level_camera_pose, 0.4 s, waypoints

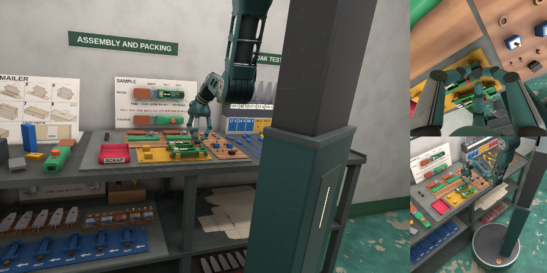R -7 285 1006, 3 100 -5, 75 -5 -66, 29, tips 0 -26 153, 15 9 153, -22 13 153. Base. Camera 357, 2 27 96, 100 -8 0
R498571502503600495575495434029t500500500i500500500m500500500 B500500500

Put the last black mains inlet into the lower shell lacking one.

R498570502503600495575495434029
